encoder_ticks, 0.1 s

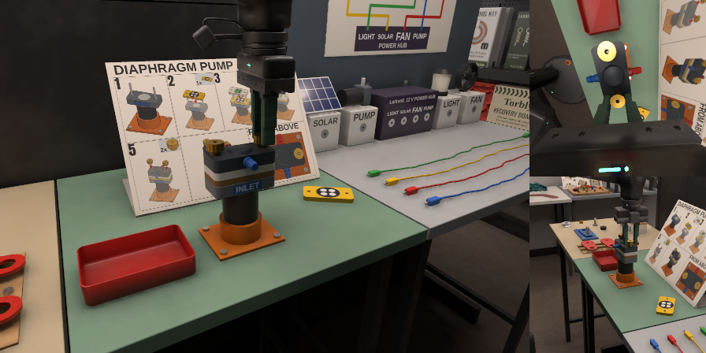R joints -70 37 67 0 76 -62, 312 501 177, 0 0 -100, 74 67 0, 25. Torso joints 430. Camera -204 329 340, 87 29 -40, 32 -95 1
1253,2467,2808,2049,2918,1338,25,430

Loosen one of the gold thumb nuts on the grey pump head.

1253,2468,2805,2048,2920,1048,0,430
